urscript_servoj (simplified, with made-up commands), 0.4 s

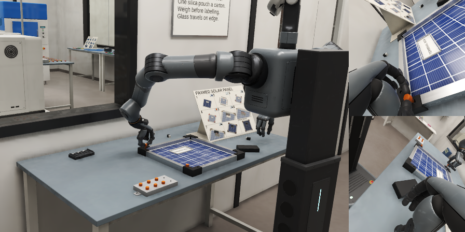R joints 71 91 -121 99 -26 45 54, 393 -323 76, 0 0 -100, -9 100 0, 39, tips 17 19 124, 26 75 125, 6 74 125, -13 40 66. L joints 67 69 -96 79 142 -36 -76, 574 310 47, 1 0 -100, -41 91 0, 3, tips 17 -31 107, 25 -56 109, 6 -45 63, -14 -42 56. Torso joints 725. Base. Camera -882 1161 620, 80 -55 -24, -56 -83 4
right: servoj([1.2416, 1.5855, -2.1152, 1.7231, -0.4456, 0.7803, 0.9492])
right: rq_move(151)
right: set_thumb([0.017, 0.019, 0.124])
right: set_index([0.026, 0.075, 0.125])
right: set_middle([0.006, 0.074, 0.125])
right: set_ring([-0.013, 0.040, 0.066])
left: servoj([1.1659, 1.1977, -1.6689, 1.3812, 2.4714, -0.6298, -1.3202])
left: rq_move(248)
left: set_thumb([0.017, -0.031, 0.107])
left: set_index([0.025, -0.056, 0.109])
left: set_middle([0.006, -0.045, 0.063])
left: set_ring([-0.014, -0.042, 0.056])
set_torso([0.725])
set_base([0.000, 0.000, 0.0000])

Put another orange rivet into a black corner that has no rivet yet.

right: servoj([1.2419, 1.5859, -2.1153, 1.7239, -0.4462, 0.7798, 0.9496])
right: set_ring([-0.013, 0.040, 0.067])
left: servoj([1.1475, 1.1796, -1.6583, 1.3589, 2.4713, -0.6291, -1.3309])
left: rq_move(254)
left: set_thumb([0.018, -0.036, 0.106])
left: set_index([0.024, -0.050, 0.105])
left: set_ring([-0.013, -0.042, 0.056])
set_base([0.000, 0.000, -0.0003])
